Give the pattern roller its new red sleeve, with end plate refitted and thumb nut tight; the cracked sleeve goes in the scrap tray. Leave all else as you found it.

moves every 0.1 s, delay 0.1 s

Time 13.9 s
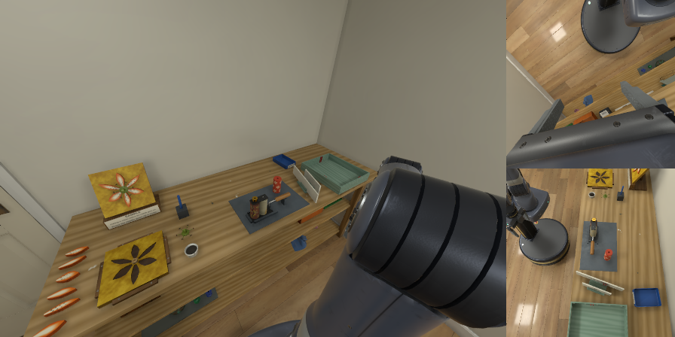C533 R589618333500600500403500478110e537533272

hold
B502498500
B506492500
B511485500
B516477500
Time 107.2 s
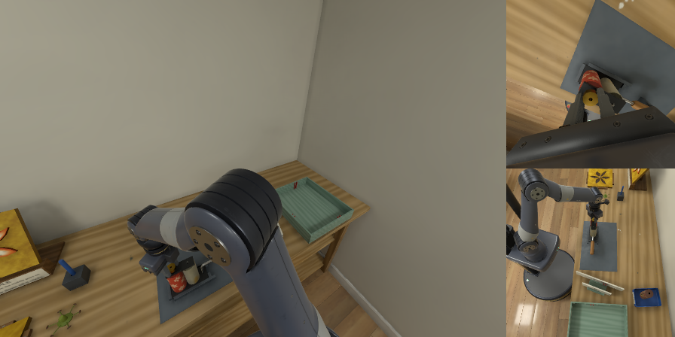C533 R433645322500600500531500595026e495540286

hold
R501500500500500500512
hold
hold
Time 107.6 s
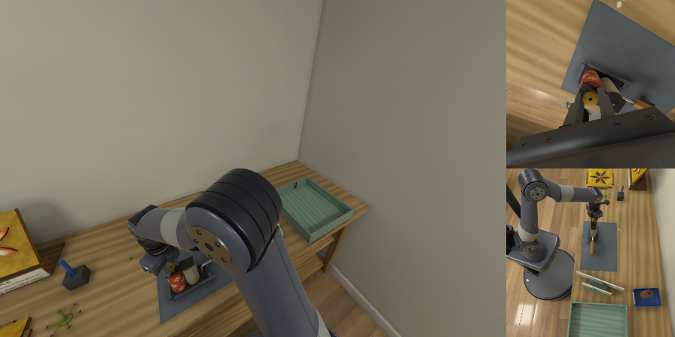C533 R433645322500600500532500595036e495540286

hold
R501499499500487500500
R501499499500463500500
R501499500500446500500
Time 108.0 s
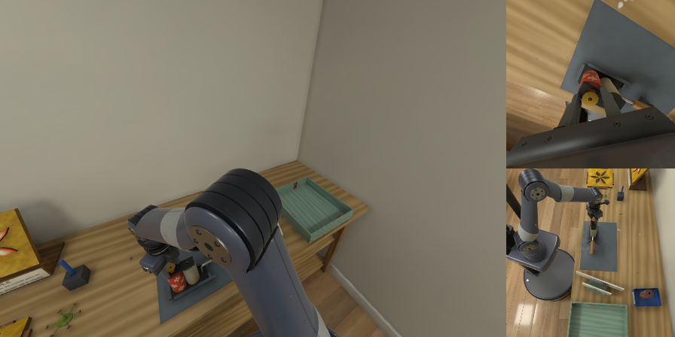C533 R433645322500600500507500600038e495540286

R501499500500441500500
R501499500500441500500
R501499500500440500500
R501500500500440500500
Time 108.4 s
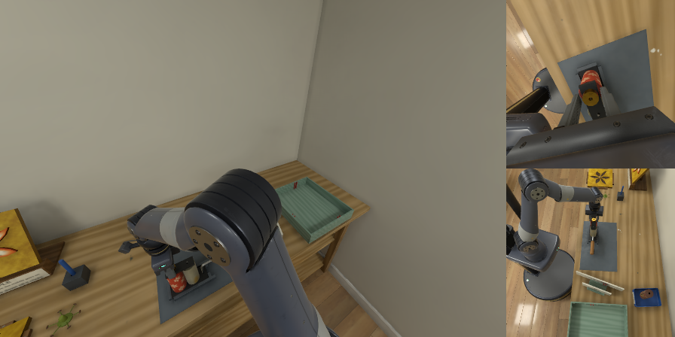C533 R433645322500600500436500577038e495540286

R501500500500440501500
R502499500500441501500
R502499500500441500500
R501499500500440500500
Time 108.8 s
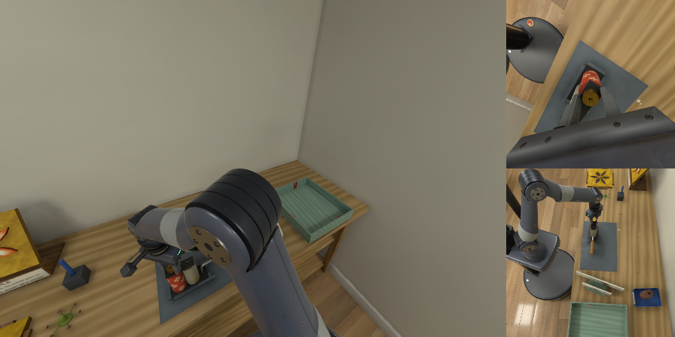C533 R433645322500600500401500487038e495540286

R501500500500441500500
R501499500500441500500
R501499500500441500500
R501499500500440500500
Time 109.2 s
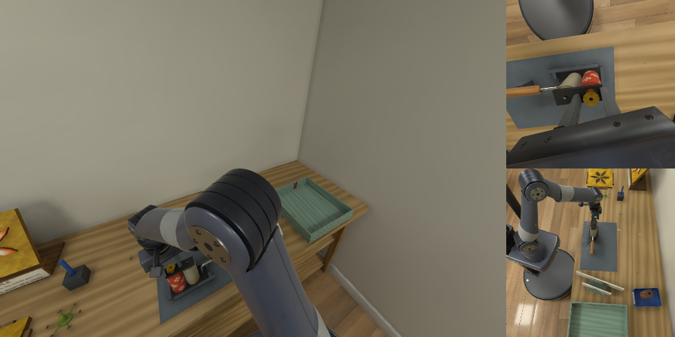C533 R433645322500600500448500415038e495540286

R501500500500440500500
R501500499500440501500
R501499499500441501500
R502499500501441500500
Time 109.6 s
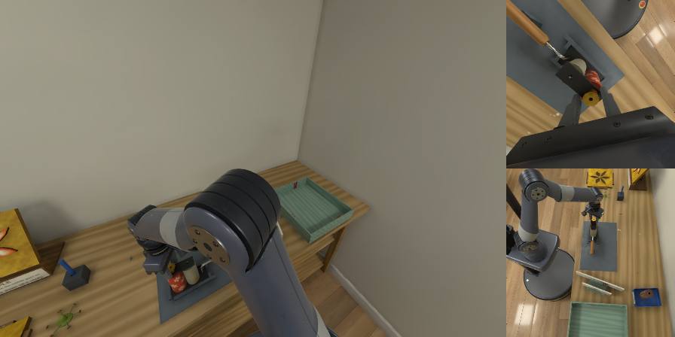C533 R433645322500600500533500406038e495540286

R501499500501440500500
R501499500500440500500
R501499500500441500500
R501500500500443500500
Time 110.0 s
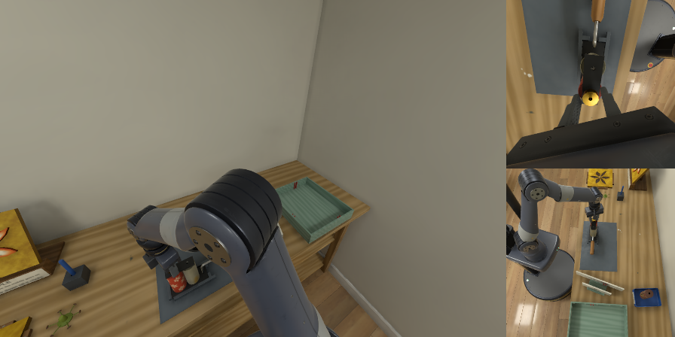C533 R433645322500600500590500456038e495540286

R501500500500447500500
R501499500500462500476
R501499500500482500500
hold
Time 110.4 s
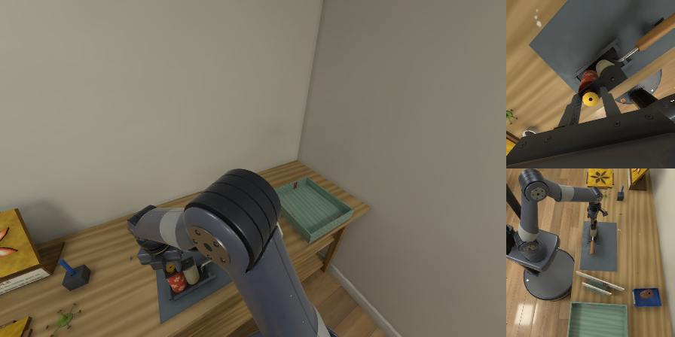C533 R433645322500600500598500521027e495540286

hold
R502499500500500501500
hold
R501500500500513500500
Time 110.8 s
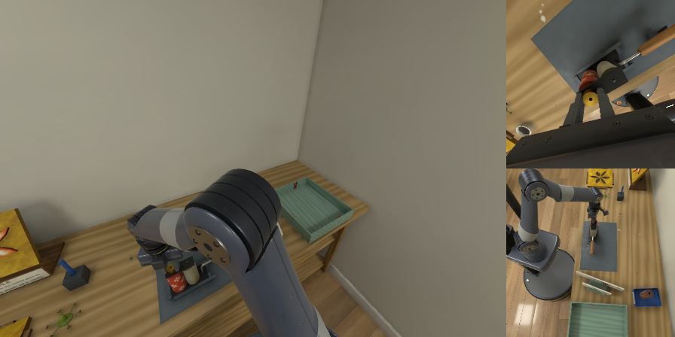C533 R433645322500600500598500522026e495540286

R501500500500537500500
R501500500500554500500
R501499500500558500500
R501499500500560500500
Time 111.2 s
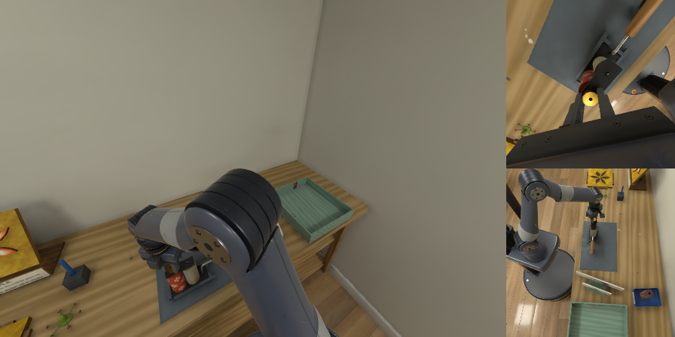C533 R433645322500600500589500455026e495540286

R501499500500560500500
R501499500500559500500
R501499500500560500500
R501499500500560500500
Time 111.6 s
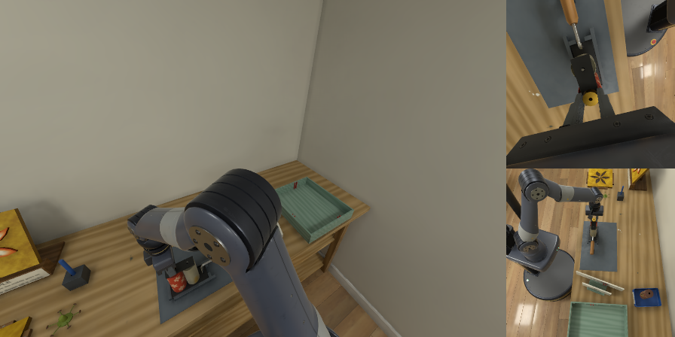C533 R433645322500600500532500405026e495540286

R501499500500560500500
R501499500500559500500
R501499500500559500500
R501499500500559500500
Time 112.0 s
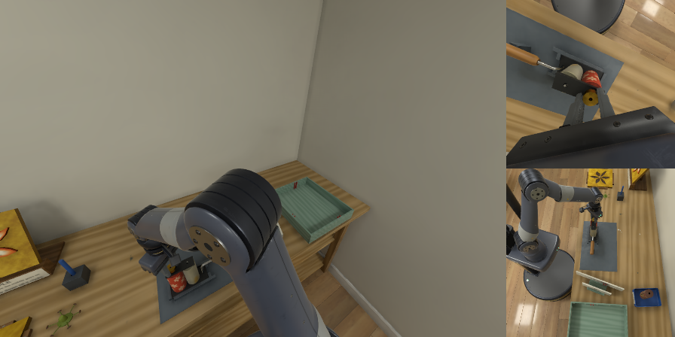C533 R433645322500600500446500416026e495540286

R501499500500559500500
R501500500500560500500
R501500500500560500500
R502499500500559500500
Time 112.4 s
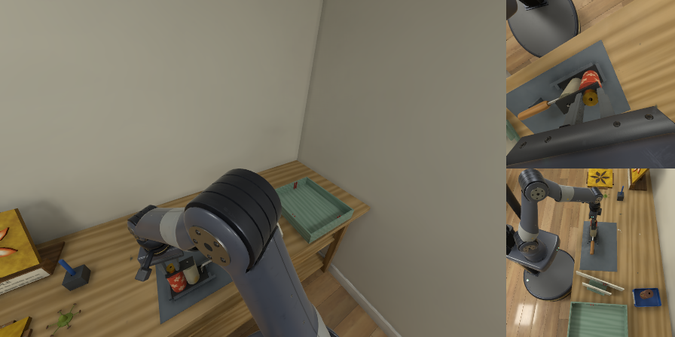C533 R433645322500600500401500489026e495540286

R502499500500560500500
R501500500500560500500
R501500500500560500500
R501500500500560500500
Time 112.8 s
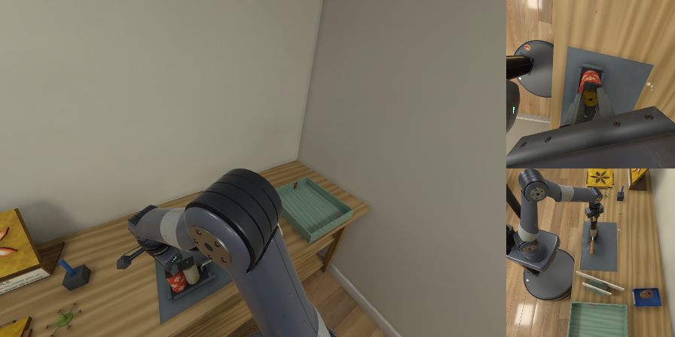C533 R433645322500600500429500570026e495540286

R502499500500560500500
R502499500500557500500
R502500500500552500500
R501500500500538500500
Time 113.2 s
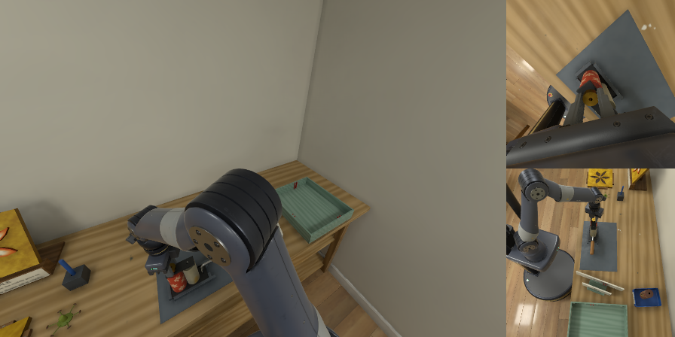C533 R433645322500600500516500599026e495540286

R501500500500518500500
hold
hold
R501499500500500500512
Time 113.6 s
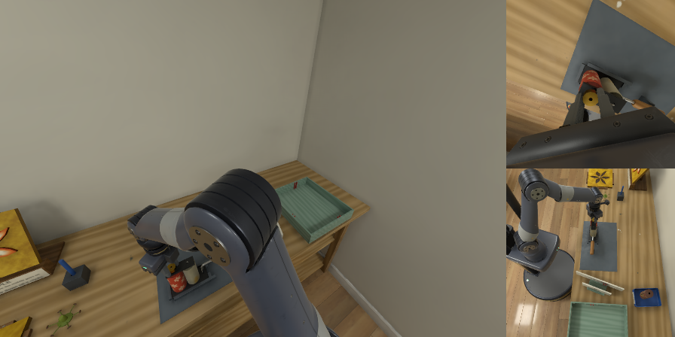C533 R433645322500600500532500595026e495540286

hold
hold
R501500499
R501500499500496500500
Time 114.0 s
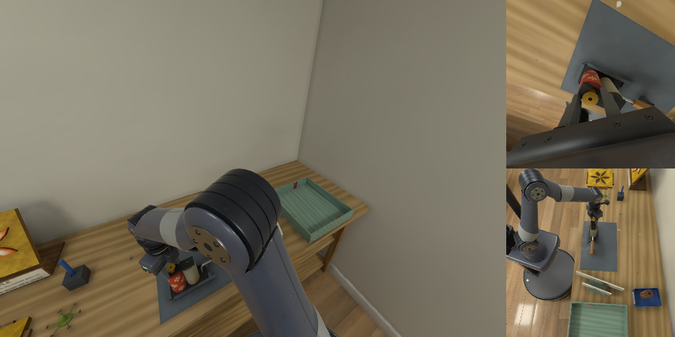C533 R433645322500600500532500595038e495540286

R501499500500475500500
R501499500500453500500
R501499500500443501500
R501499500500440501500
